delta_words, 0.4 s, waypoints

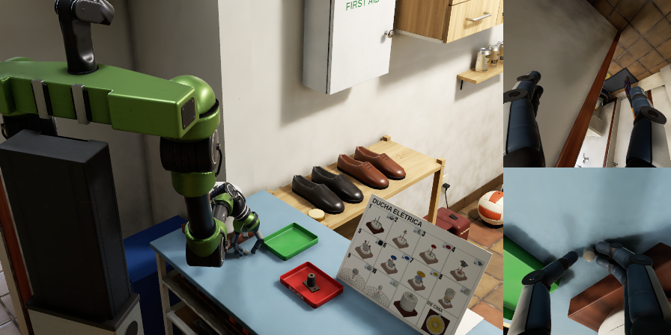R -39 1250 1637, 0 100 0, -100 0 -6, 26, tips 0 -22 146, 12 21 147, -12 20 146. L -855 1017 1924, -21 88 43, -37 33 -87, 126, tips 0 75 145, 12 -74 147, -12 -74 147. Base. Camera 2129, -1 49 87, 100 2 0

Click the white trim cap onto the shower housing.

R right 0 tipaway 0 close 12t500507500i500493500m500494500 L right 0 tipaway 0 B500500500
